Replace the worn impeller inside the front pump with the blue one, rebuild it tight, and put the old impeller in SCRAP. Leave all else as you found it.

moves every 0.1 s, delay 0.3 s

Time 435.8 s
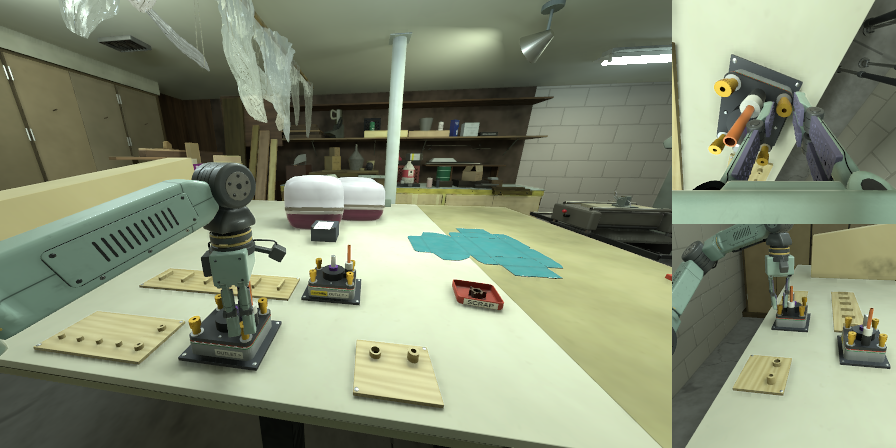C516 R454574333500600500531500405024e416544257

R500500500500447500500e500499499
R500500500500446500500e501498499
R500500500500450500490e502496498
R500500500500467500500e501498499
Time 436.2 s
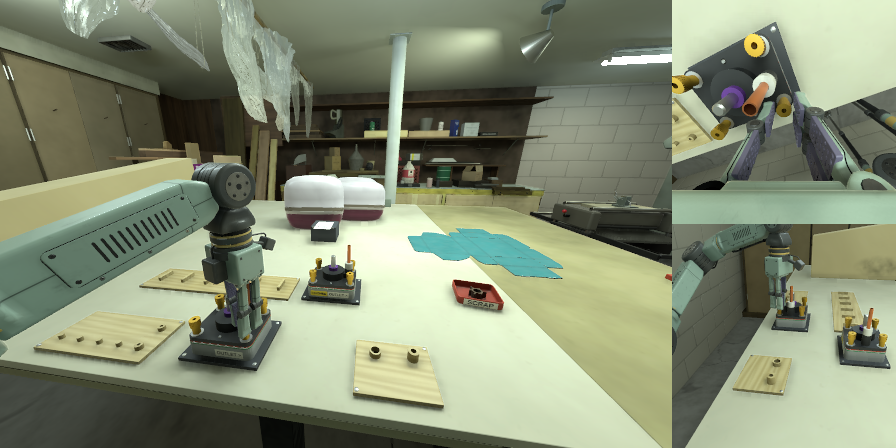C516 R454574333500600500590500457024e416544257

R500500500500489500500e498505503
R500500501500519500500
R500500501500543500500
R500500501500553500494
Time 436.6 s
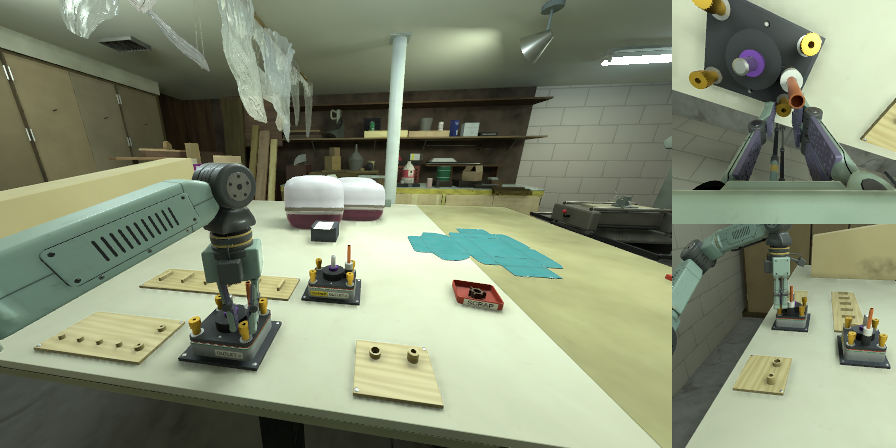C516 R454574333500600500597500524018e416543257

R500500501500555500500e494516511
R500500501500557499500e498505504
R500500501500556499500e500498498
R500500501500555500500e500501501
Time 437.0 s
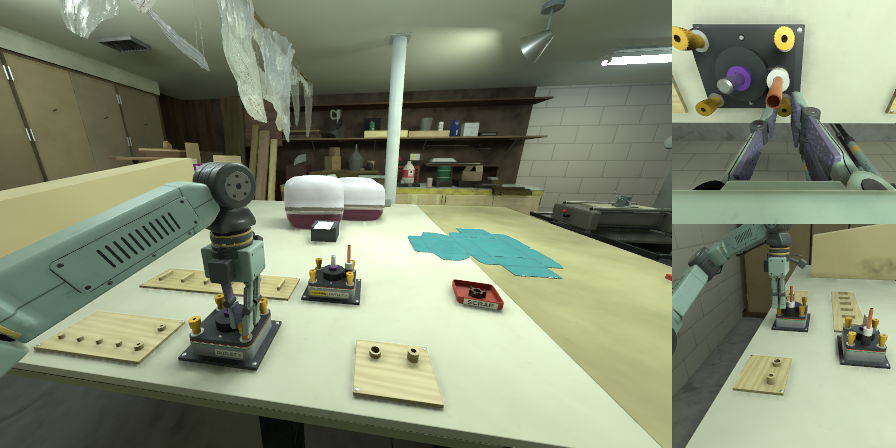C516 R454574333499600500597501475018e413551262

R500500501500556500500e500502502
R500500501500556500500e500499499
R500500501500555500500e501497498
R500500501500555500500e499503501
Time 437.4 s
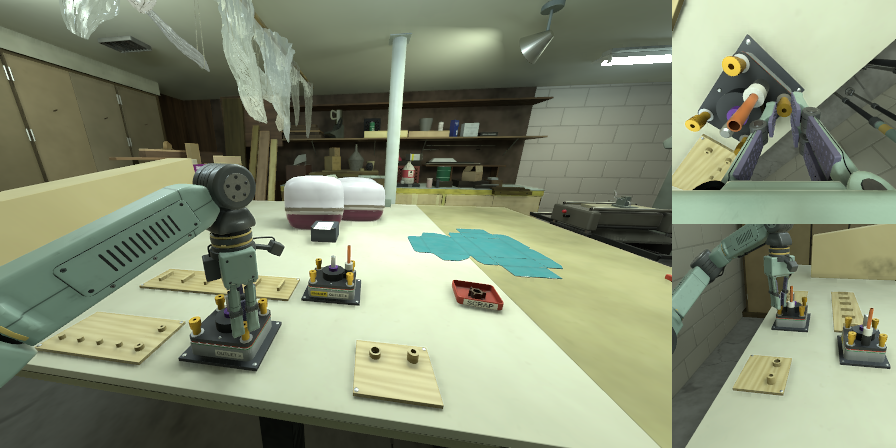C516 R454574333500600500547500412017e413552263

R500500501500556500500e500501501
R500500501500555500500e500499499
R500500501501555500500e500499499
R500500501500555500500e500500500
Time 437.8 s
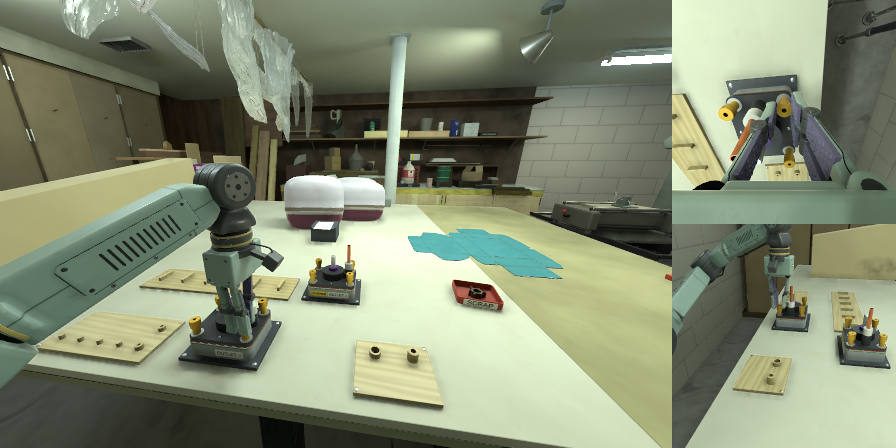C516 R454574333500600500466500406017e413553263

R500500501500556500500e500501500
R500500501500555500500e498506503
R500500501501553500500e497509506
R501500501501532499500
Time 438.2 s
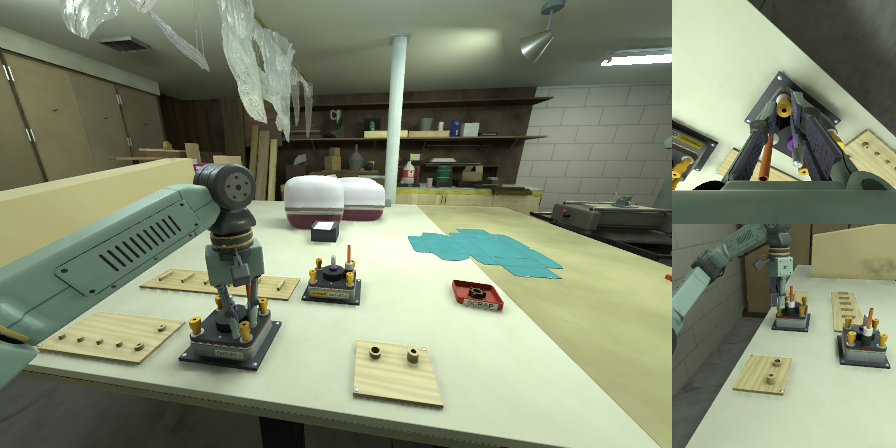C516 R454574333500600500408500461017e413552263

R501500501500511499500
R501500501500503500500
hold
R500500501500500500510
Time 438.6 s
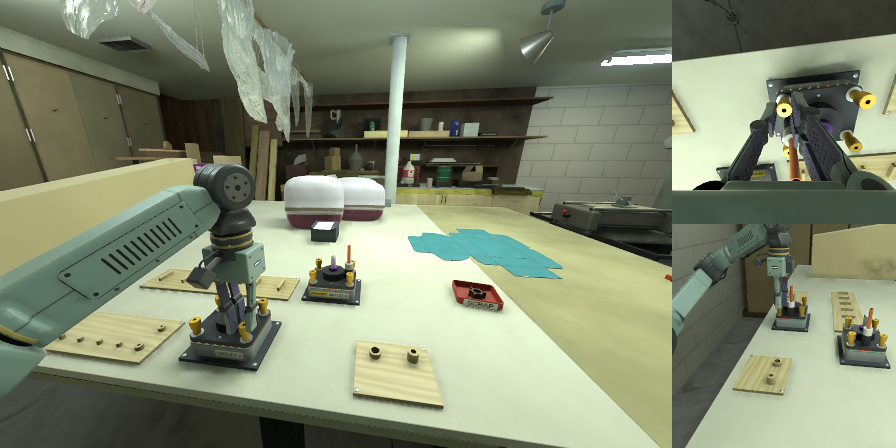C516 R454574333500600500404500527017e412555265

R500500501500499500506
R500500501501495500500
R500500500501478500500
R500500499500459500500e506480484
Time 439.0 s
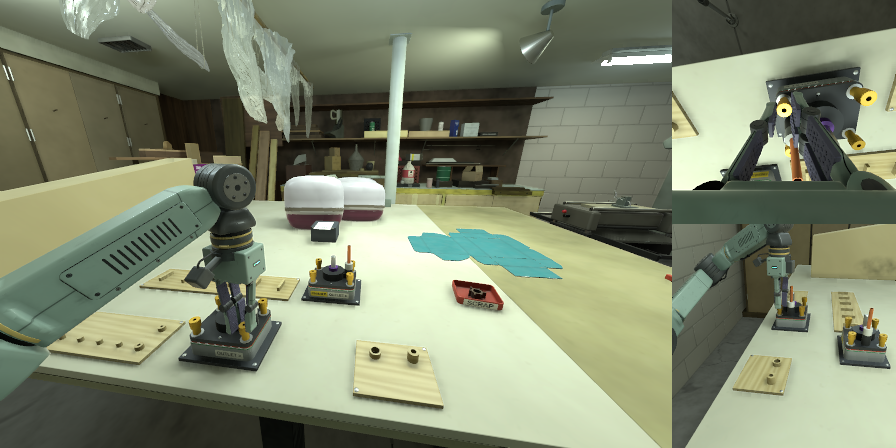C516 R454574333500600500404500529018e412555265

R500500499500450500500
R500499499500449499500
R500500500500448499500e505487490
R500500500500449500500e503492495
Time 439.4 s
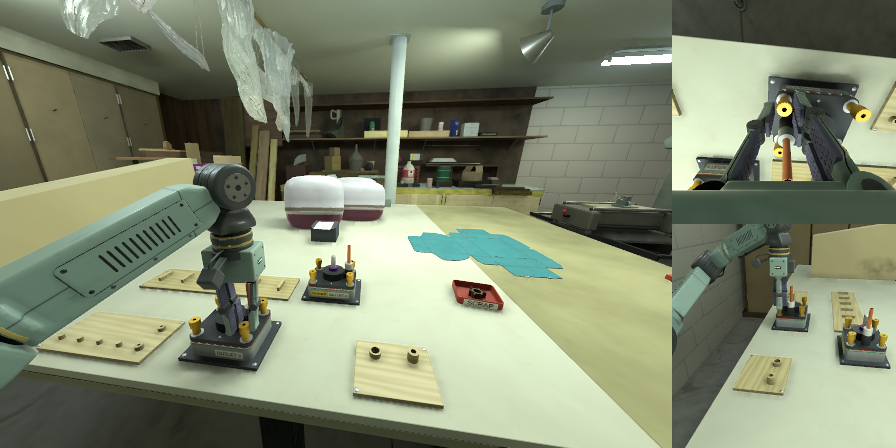C516 R454574333500600500400500496024e413551262

R500500500500449500500e502496497
R500500500500449500500e500501500
R500500500500448500500e498504502
R500500501500449500500e499501501
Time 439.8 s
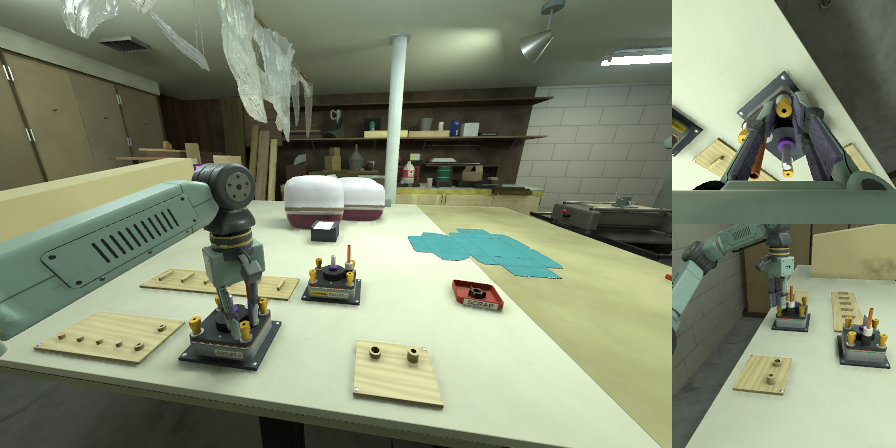C516 R454574333500600500432500427023e416544257

R500500500500448500500e500500500
R500500500500448500500e500499499
R500500500500448500500e500499499
R500500500500449500500e500499499
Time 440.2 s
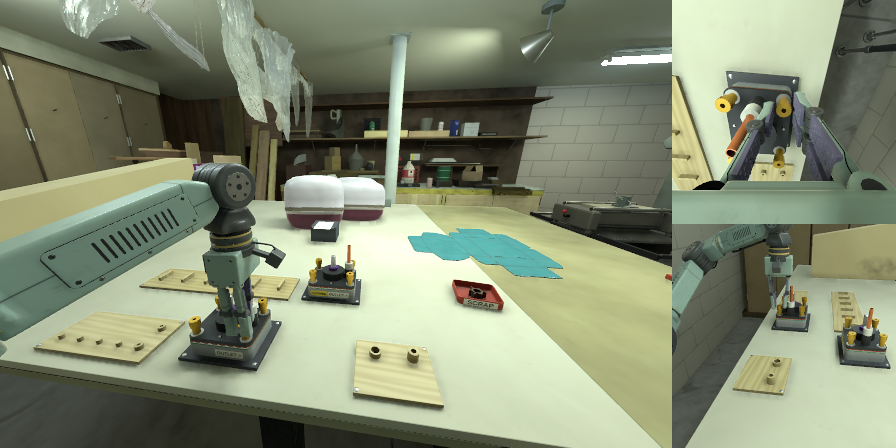C516 R454574333500600500503500400024e416544257

R500500500500448500500e499502501
R500500500500448500500e499503502
R500500500500449500500e501499499
R500500500500452500490e500500500
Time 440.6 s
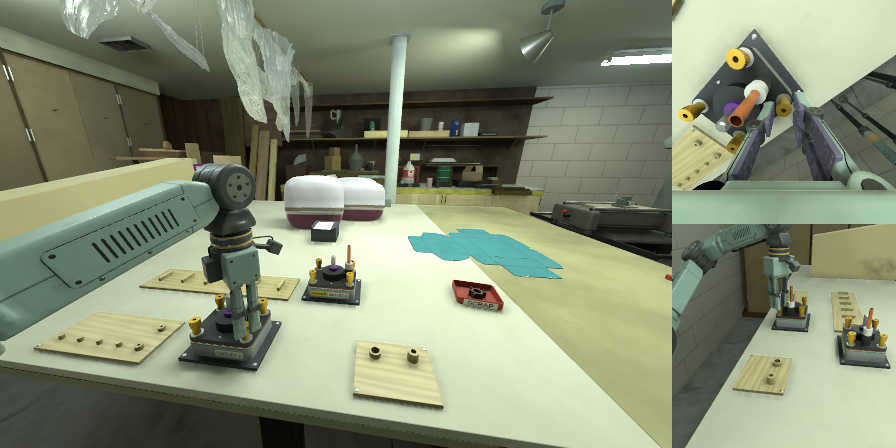C516 R454574333500600500573500432023e416544257

R500500500500469500500
R500500501500491500500e499503502
R500500501500518500500
R500500501500541500500
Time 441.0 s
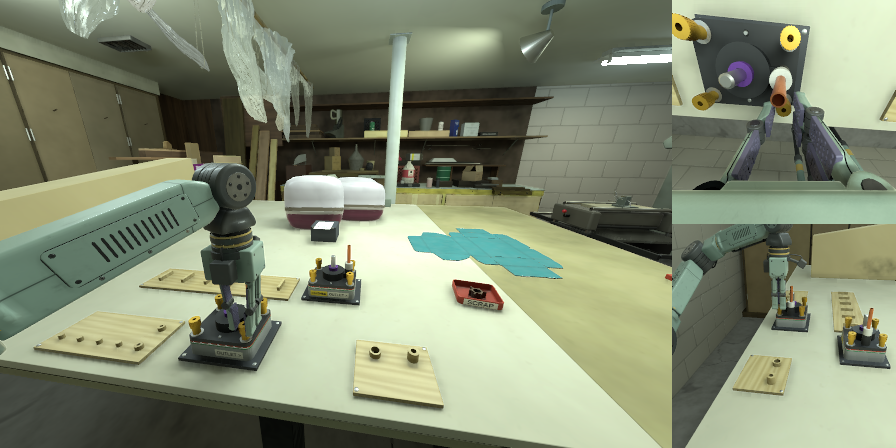C516 R454574333500600500600500502023e416544257

R500500501500551499500
R500500501500553499494e495513509
R501500501500554500500e498506504
R501500501500554500500e499502502
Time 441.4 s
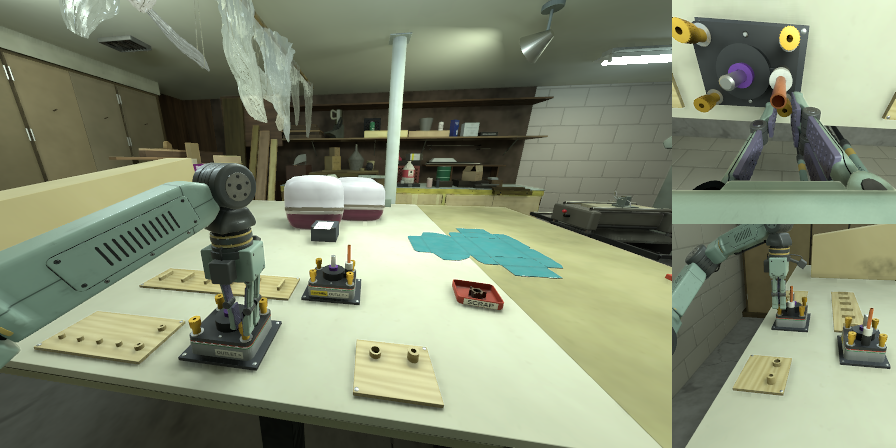C516 R454574333499600500598501482018e414549260

R500500501500554500500e501498500
R500500500500554499500e500501500
R500500500500554499500e499503501
R500500500500552500500e500498498
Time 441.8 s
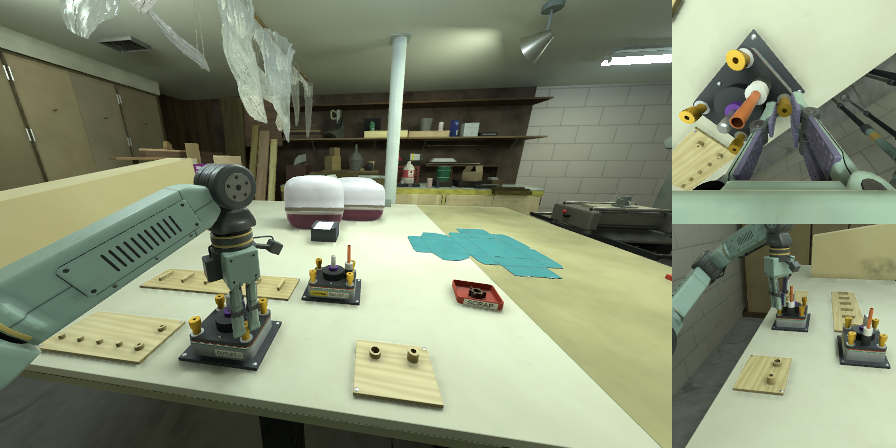C516 R454574333500600500556500417017e413553263

R501500500501552500500e500500500
R500500501501552500500e500501501
R500500501500553500500e501498499
R500500500500553500500e500500500
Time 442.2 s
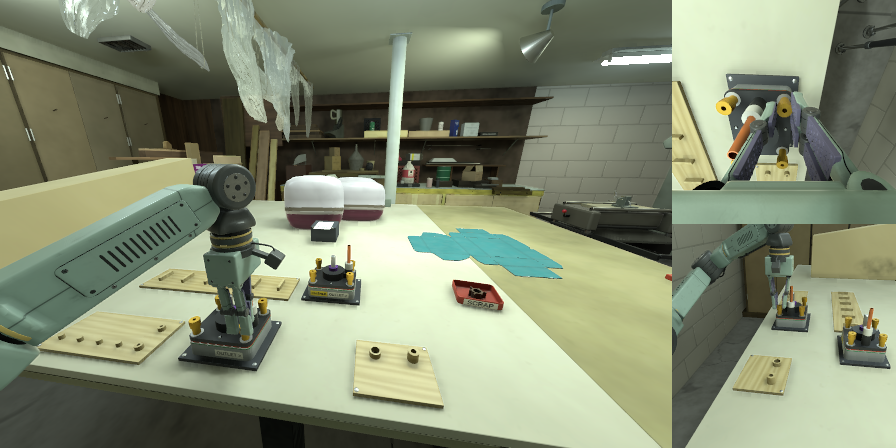C516 R454574333500600500479500402017e413552263

R500500500500553500500e499502501
R500500500500551500500e500501501
R500500501500552500500e499504503
R500500501500548500500e498508506
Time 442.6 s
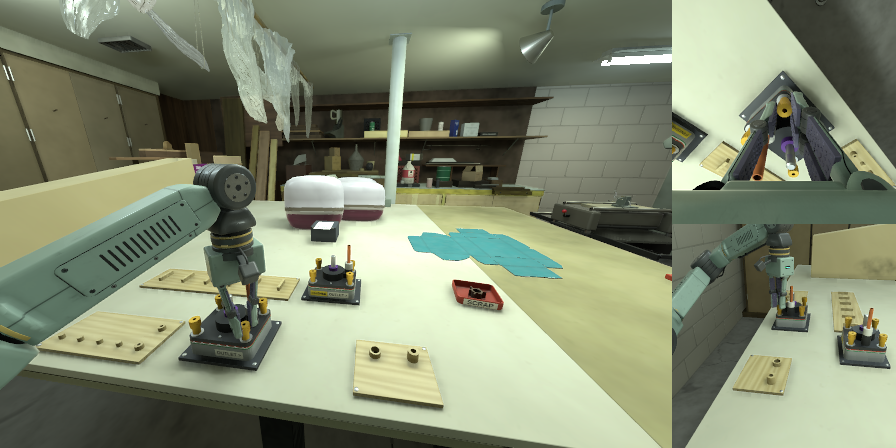C516 R454574333500600500415500447017e413553263

R500500501501530500500
hold
R500500501500502500500
hold
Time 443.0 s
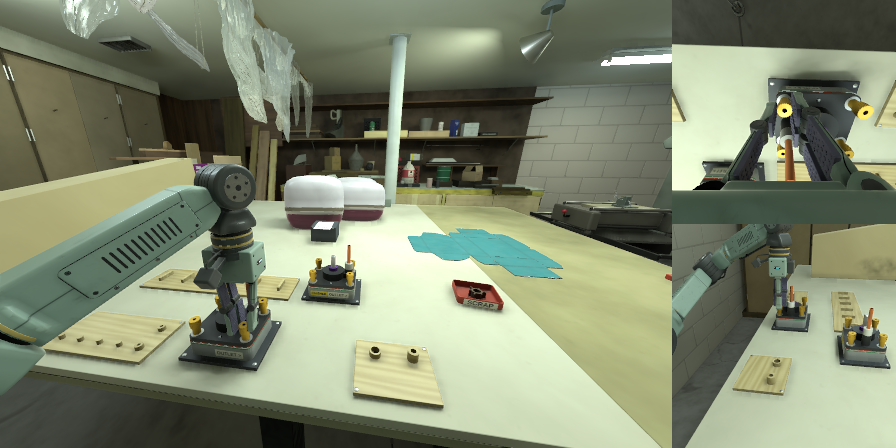C516 R454574333500600500402500520017e412555265

hold
R500500501501498500510
R500500501501493500506
R500500500500475500500e503487490
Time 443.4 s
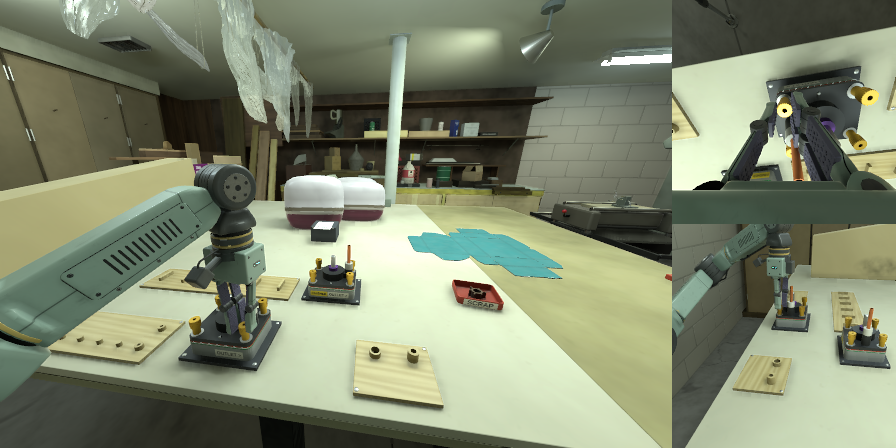C516 R454574333500600500405500531017e412556266

R500500500500456500500
R499500500500448500500
R500500500500446500500e510474482
R500499500500446500500e507484489
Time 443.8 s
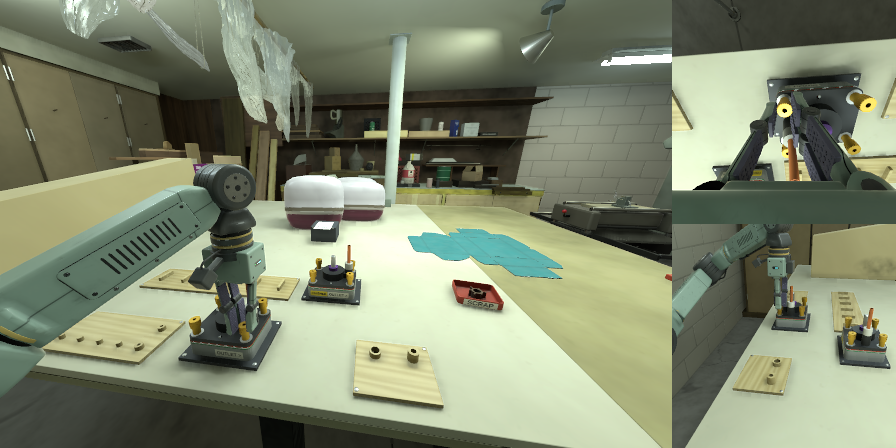C516 R454574333500600500401500514017e413553263

R500499500500447500500e501497497
R500500501500446500500e500500499
R500500500500447500500e500500499
R500500500500447500500e499502500
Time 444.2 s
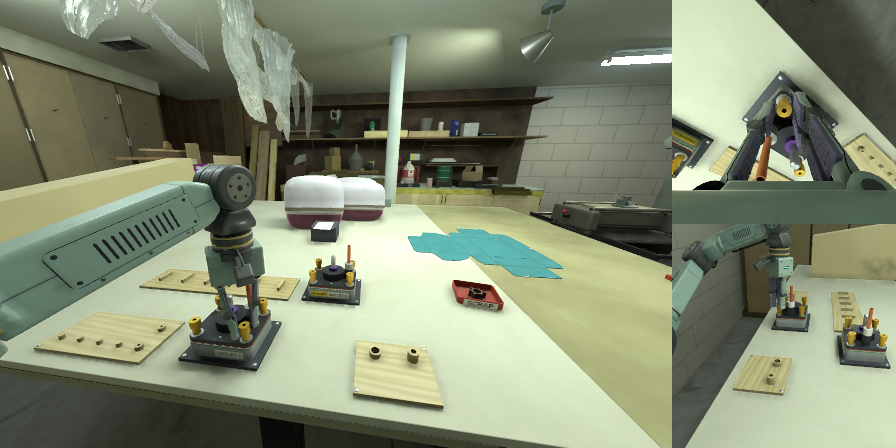C516 R454574333500600500421500438024e416544257

R500500500500447500500e498503501
R500500500500445500500e500500500
R500500500500447500500e501499499
R500500500500447500500e501498498
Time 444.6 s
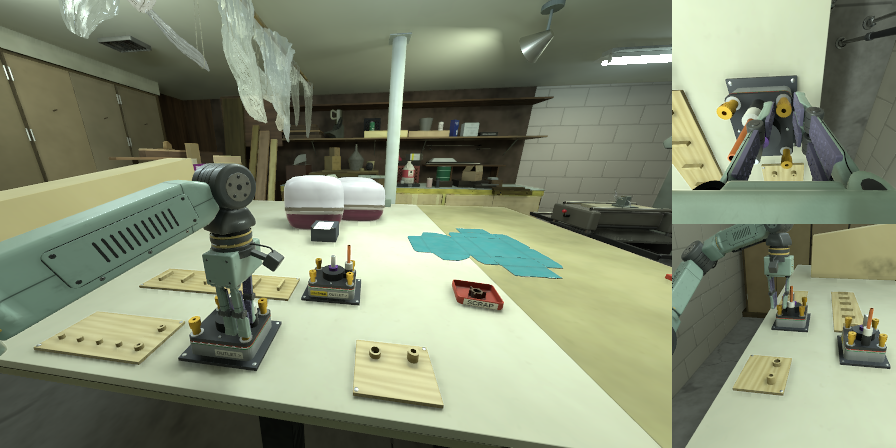C516 R454574333500600500490500400024e416544257

R500500500500446500500e501497498
R500500500500447500500e500498499
R500500500500445500500e499502501
R500500500500445500500e499503501
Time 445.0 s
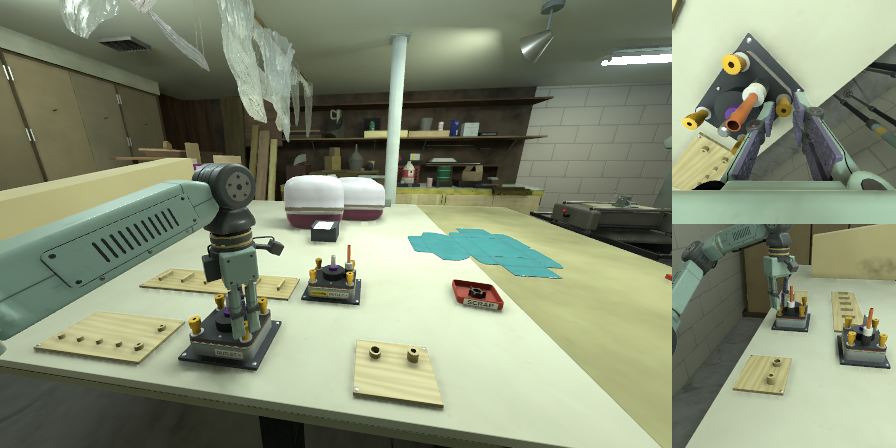C516 R454574333500600500567500426024e416544257

R500500500500450500490e501499499
R500500500500467500500e500499500
R499500501500486500500
Re499503503
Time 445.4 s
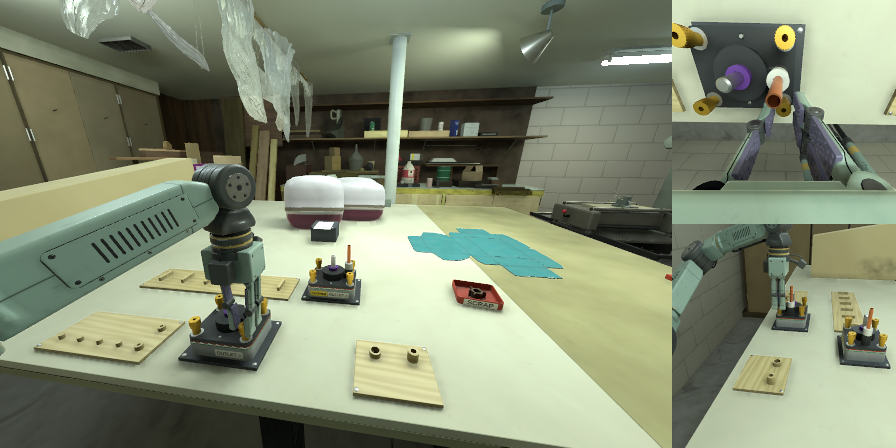C516 R454574333500600500600500497024e416544257

hold
hold
R500500501500500500494
hold
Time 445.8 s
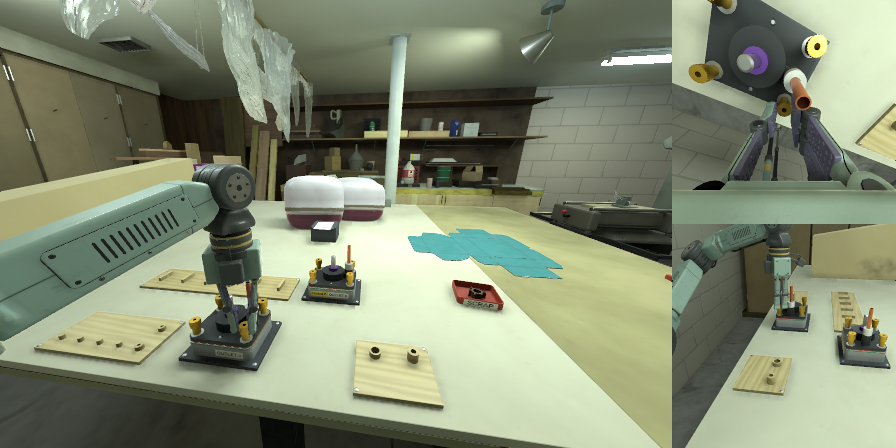C516 R454574333500600500596500528018e416544257

hold
R500500501501505500490
R500500501501511500500
R500500501500521500500
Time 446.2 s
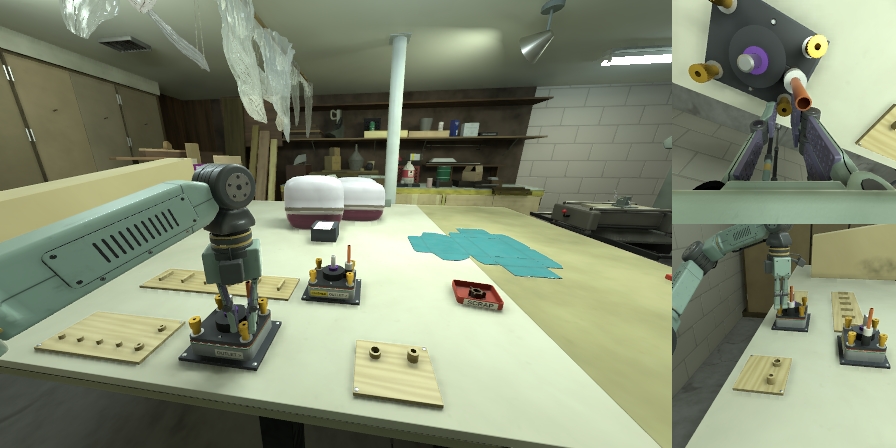C516 R454574333500600500596500528018e416544257

R500500501500529500500
R500500501500531500500
R500500501500532500500
R500500501500533500500
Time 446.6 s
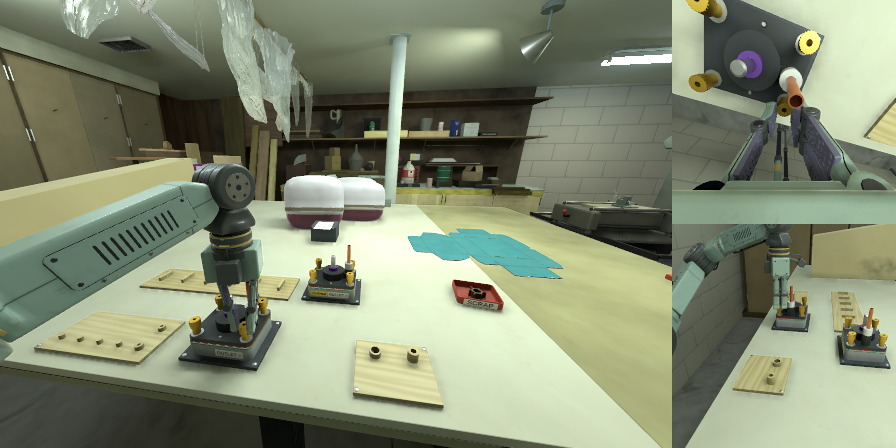C516 R454574333500600500599500512017e415547259

R500500501500534500500e499503502
R500500501500533500500
R500500501500532500500e500500500
R500500501500533500500e500498498
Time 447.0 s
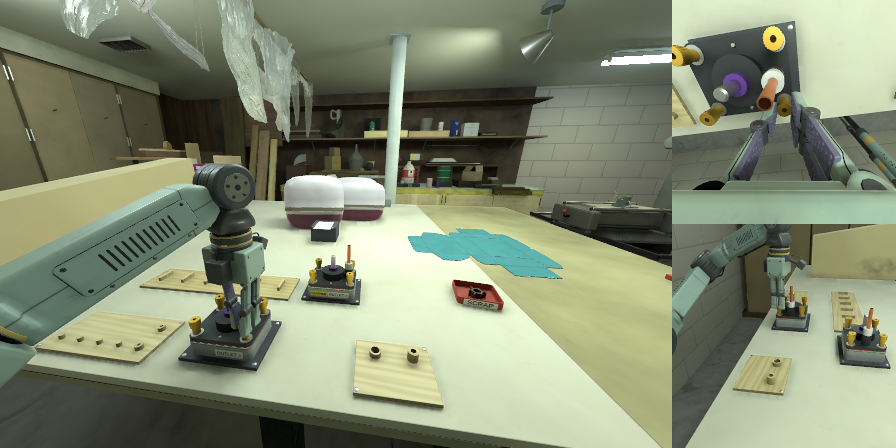C516 R454574333500600500594500466017e413553263

R500500501501533500500e499502501
R500500501500533500500e500500499
R500500501500533500500e500501500
R500500501500533500500e500500500
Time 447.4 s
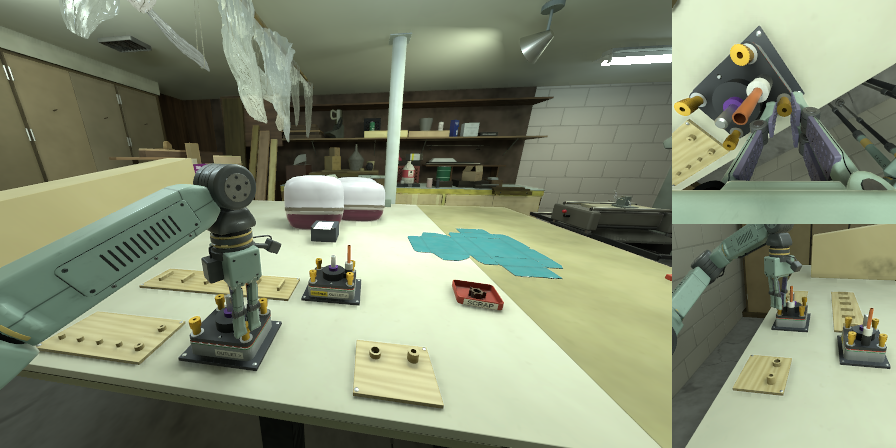C516 R454574333500600500567500426017e413552263

R500500501500531499500e500499499
R500500501501523499500
R500500501501516500500
R500500500499493500500
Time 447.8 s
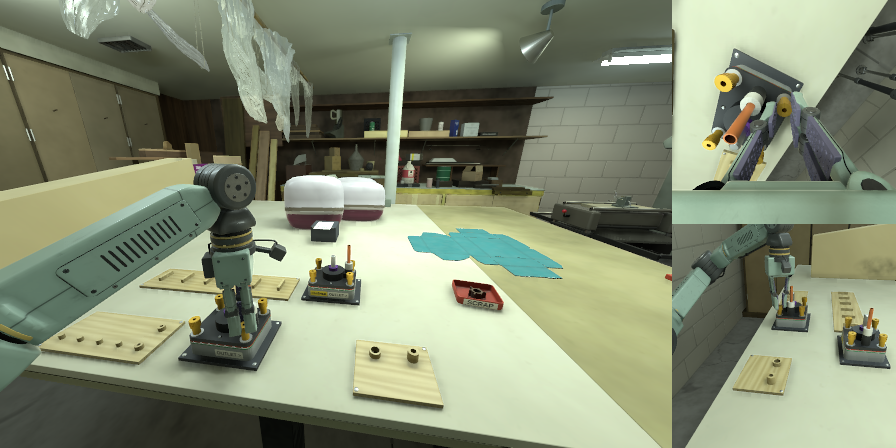C516 R454574333500600500524500403017e413553263

hold
hold
hold
hold
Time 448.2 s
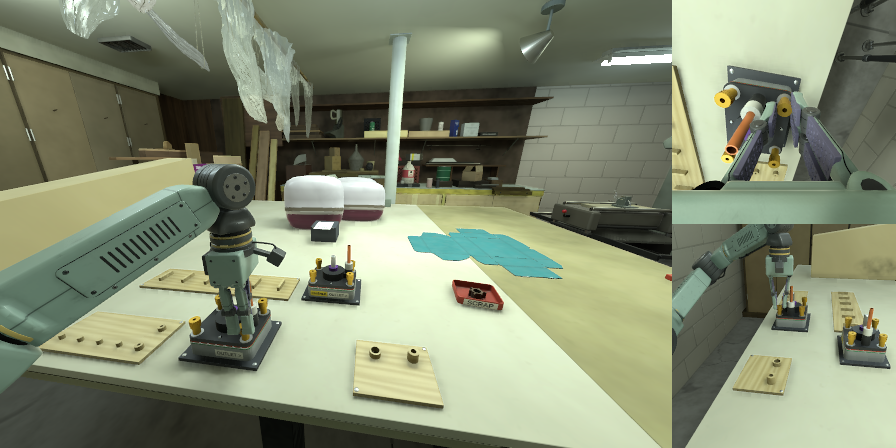C516 R454574333500600500508499400017e413553263

R500500500500513501500e500499499
R500500500501527501500e501498500
R500500500501531500500e499502501
R500500500500532500500e500499499
R500500500500533500500e500501501
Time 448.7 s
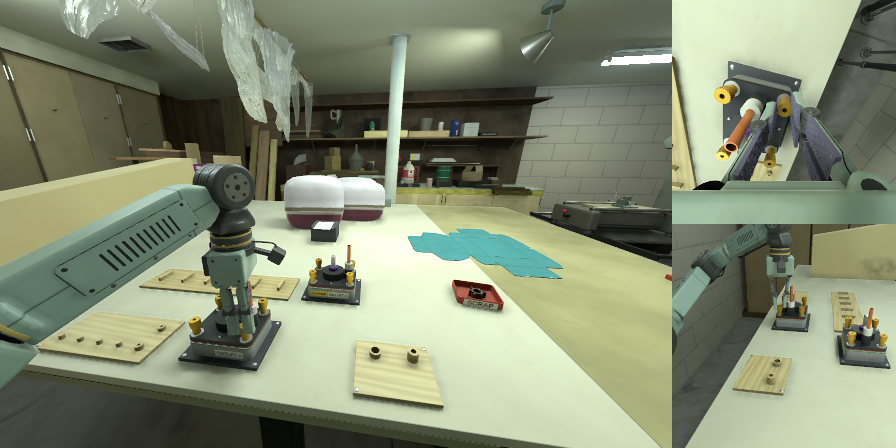C516 R454574333500600499504499400017e413552263

R500500500500532500500e500500500
R500501501500532500500e501499500
R500501501500531500500
R500501501500519500500
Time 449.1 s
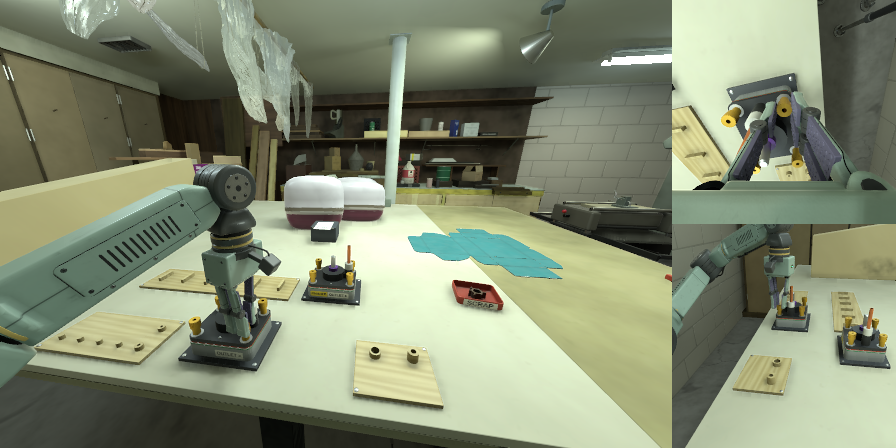C516 R454574333500600500458500409018e413552263

R500500501500507500500
hold
hold
R500500500501501500510
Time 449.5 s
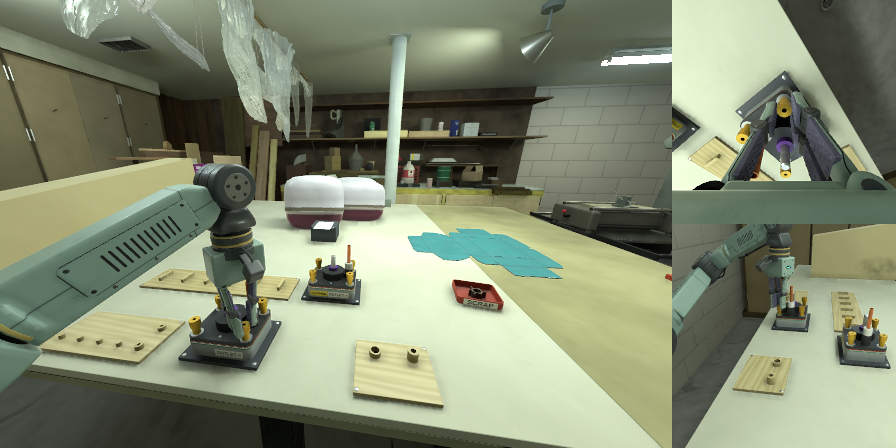C516 R454574333500600500427500432017e413553264

R499500500501501500506
hold
hold
hold
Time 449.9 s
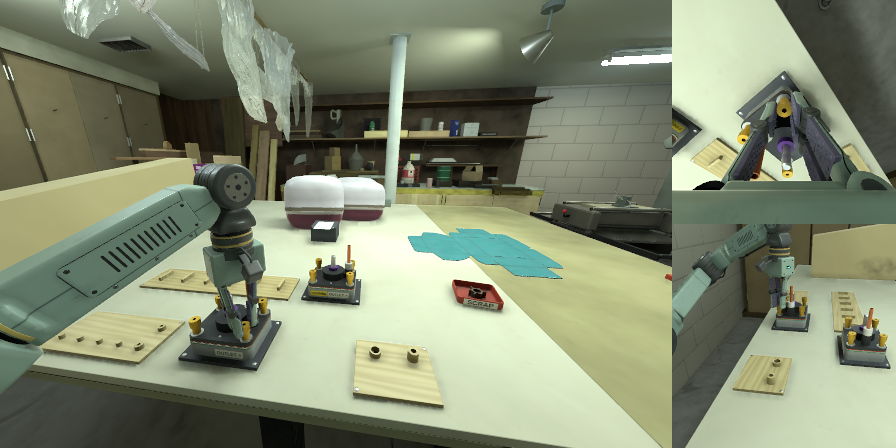C516 R454574333500600500426500433019e413553264

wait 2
R500491499
R500482499e507486500
R497479500500499500500e508482497
R492483501500496500500e507483494
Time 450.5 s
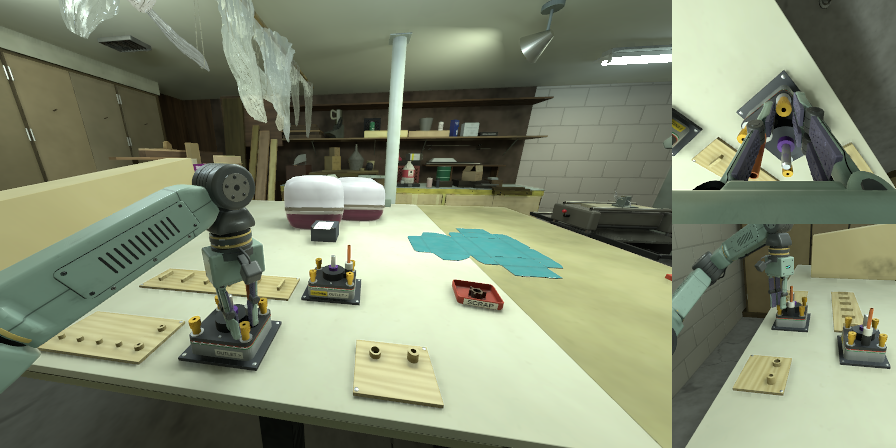C516 R454574333500600500425500433023e412554264

R482492503500484500500e505487490
R471500504500471500500
R460504506500462500500
R456506507500459500500
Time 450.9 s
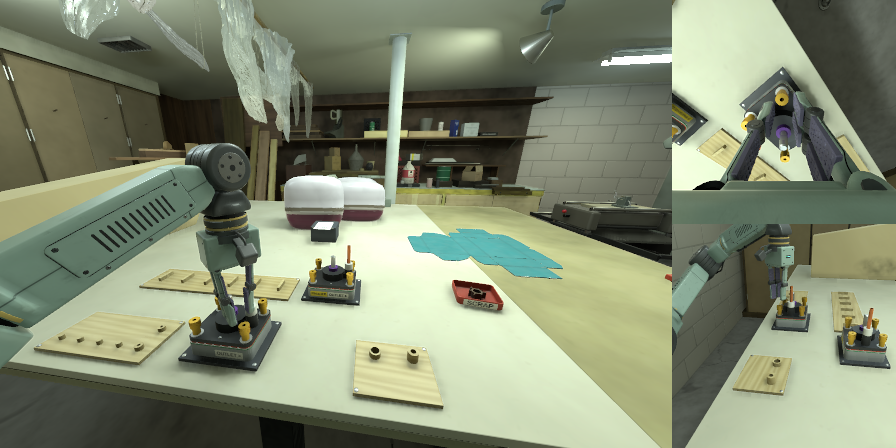C516 R452566333500600500427500431023e415548262

R463506505500465501500
R476505503500475501500
R487508502501487501500
R493512501
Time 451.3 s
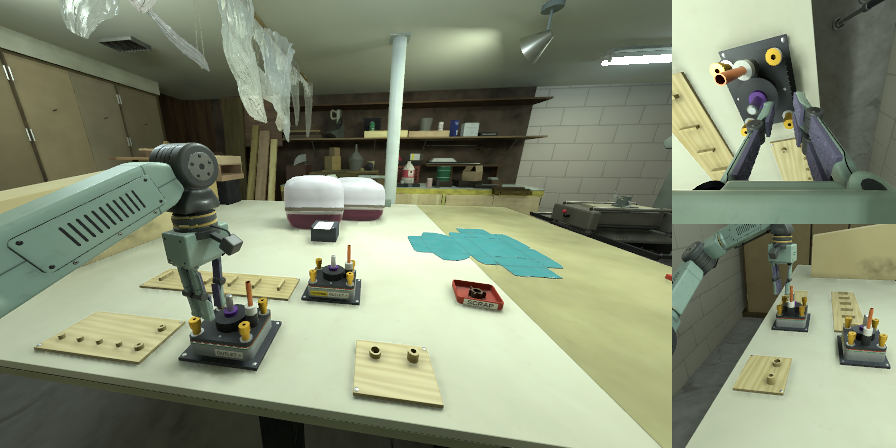C516 R437567335500600500471500404023e416544257

R497513501500500500500
R499511501500500500486
R500507500
hold
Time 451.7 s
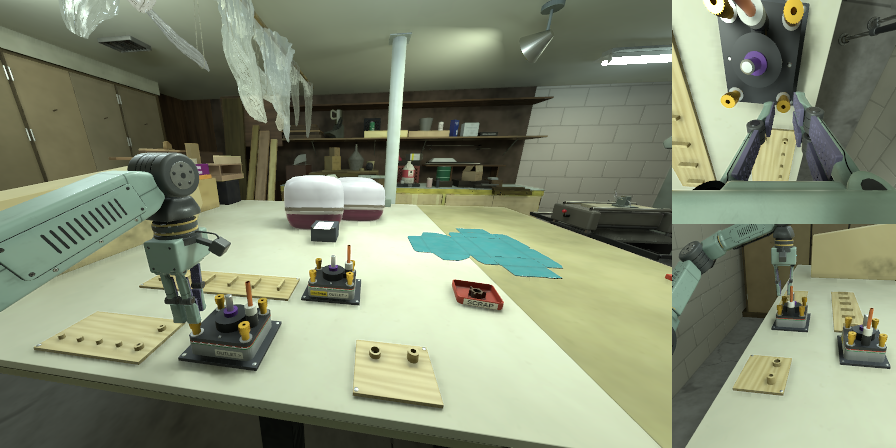C516 R429571336500600500495500400023e415545254

hold
hold
hold
hold
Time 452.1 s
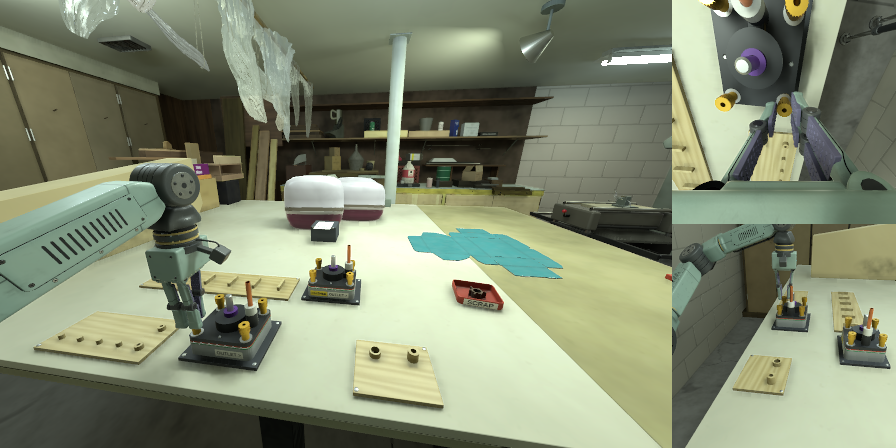C516 R429574337499600500495500400018e414546254

hold
R500501500500513500500
R500501500500527500500e497506504
R500501500500531500500
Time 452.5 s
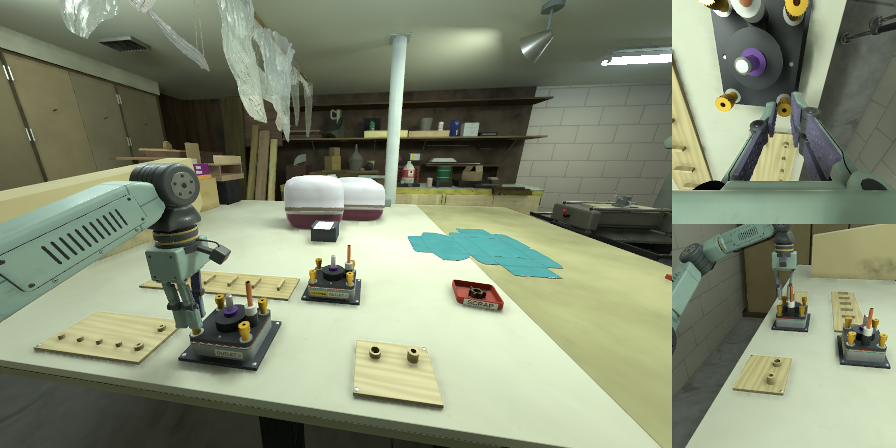C516 R429574337499600500495500400017e414546254

R500501500500532500500
R501500500499532500500
R501500500499532500500
R501500500500533500500
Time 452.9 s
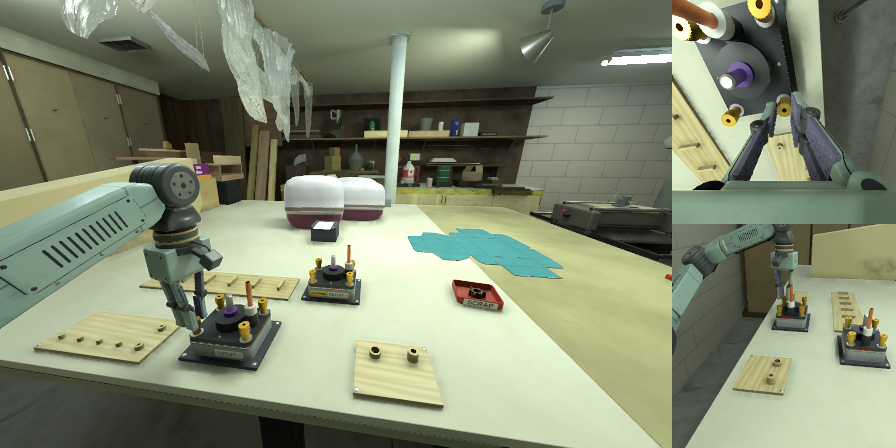C516 R429574337500600501459500409017e413549255

R500500500500531500500
R500501500500519500500e499503502
hold
hold
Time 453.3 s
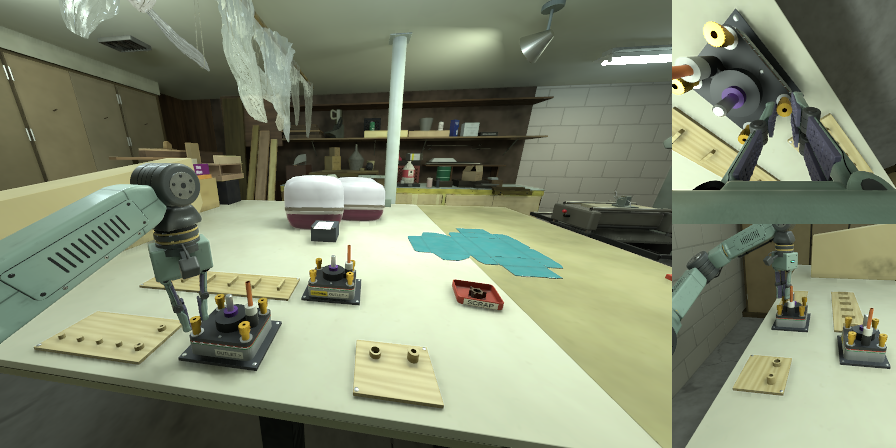C516 R429574337499600500422500438018e411554258

R501500500500513500500e500500500
R501500500500526500500e500500500
R501500500500532500500e500500500
R500500500500531500500e500500500
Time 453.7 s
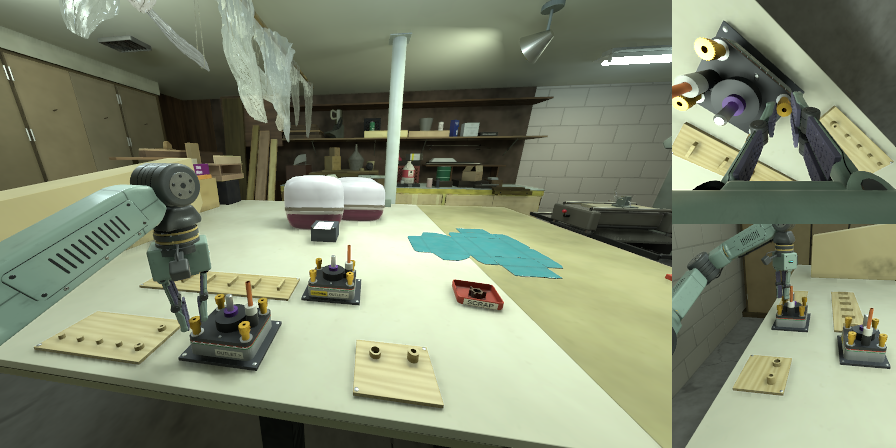C516 R429574337499600500414500449017e411554258

R500500500500519500500
hold
hold
R500500500500499500510
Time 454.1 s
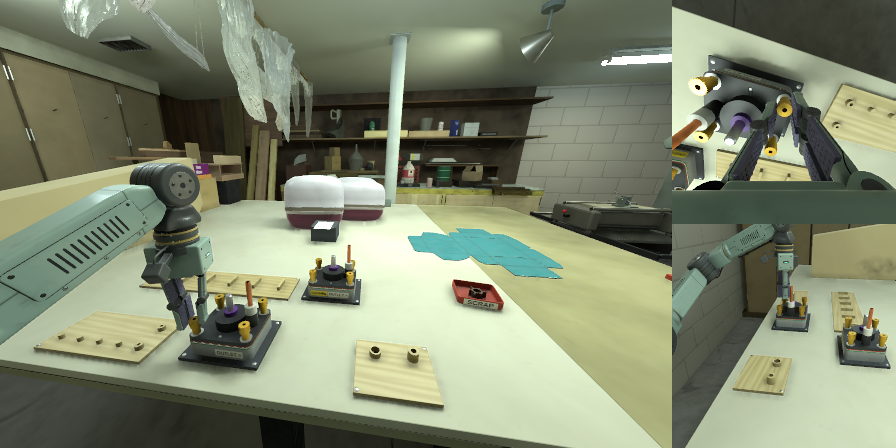C516 R429574337500600500401500489018e411554258

R500500500500495500506
R500500500500480500500
R500500500500465500500
R500500500500458500500
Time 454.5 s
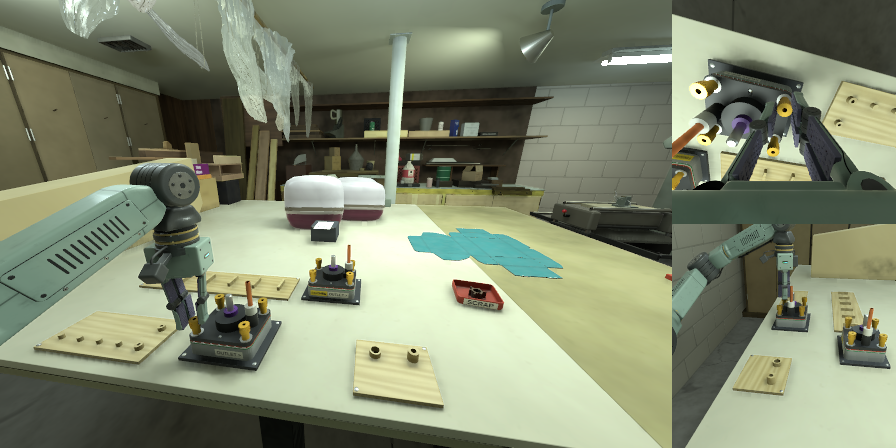C516 R429574337500600500401500490021e411554258

R499500500500456500500e507483491
R499500500500456500500
R500500500500456500500
R500500500501457500500
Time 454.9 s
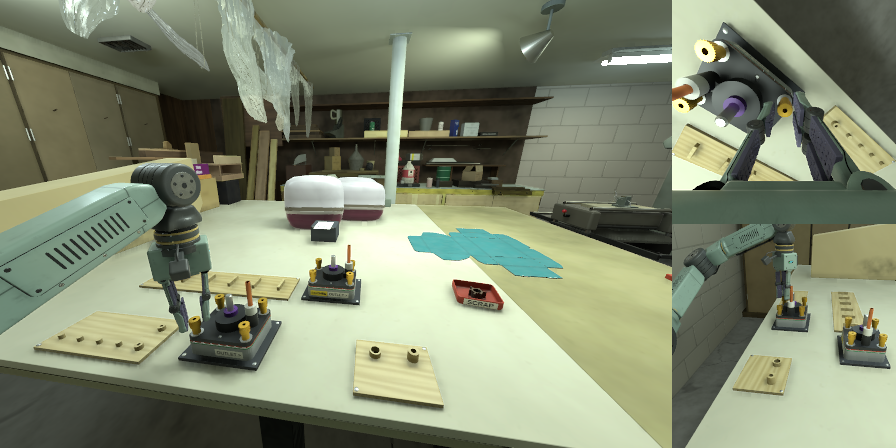C516 R429574337499600500419499441023e412551256

R500500500501459500490e501497497
R500500500500474499500
R500501501500491499486
R500500500500510500500
